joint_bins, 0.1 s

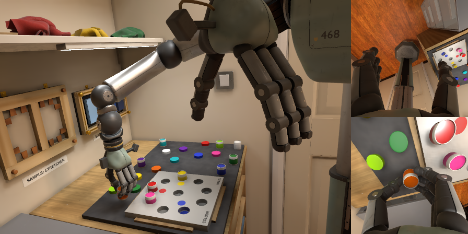R joints 53 67 -74 75 -69 -8 -14, 473 -531 930, 0 0 -100, -32 95 0, 29, tips 0 -21 144, 23 18 145, 0 25 147, -23 18 145. L joints 125 6 -110 97 -70 33 -90, 486 -24 1264, 0 0 -100, 0 -100 0, 126, tips 0 76 145, 23 -74 147, 0 -74 147, -23 -74 147. Torso joints 920. Base. Camera 724 175 1357, -56 -79 -27, -80 60 -9

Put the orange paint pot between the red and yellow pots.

125 138 131 145 127 127 142 28 128 127 129 128 129 128 128 128 128 128 130 129 128 128 128 128 128 128 128 255 128 128 128 128 128 128 128 128 128 128 128 128 128 128 128 128
